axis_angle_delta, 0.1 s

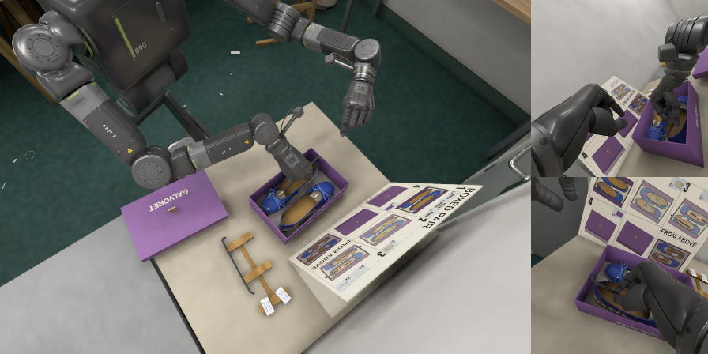R 554 56 66, 10 33 -94, 96 -28 1, 0, tips 15 40 125, 16 56 126, 6 44 67, -10 41 60, -21 41 54. L 600 156 204, 22 -57 -79, -28 74 -61, 0, tips 15 -37 125, 16 -56 126, 6 -43 74, -10 -40 66, -21 -39 59. Base. Camera 688 -354 902, -24 35 -91, 81 59 1

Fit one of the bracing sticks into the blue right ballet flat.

right position: -0.2 -1.0 -0.5; rotation: -0.97 0.25 0.00 2.6; thumb: 0.1 0.7 -0.2; index: 0.1 -0.7 -0.2; middle: 0.0 0.0 0.1; ring: 0.0 0.0 0.0; little: 0.1 -0.1 0.1
left thumb: 0.0 0.1 0.0; index: 0.0 0.0 0.0; middle: 0.0 -0.1 0.0; ring: 0.0 0.0 0.0; little: 0.1 0.0 0.0
base: 0.0 0.0 0.0
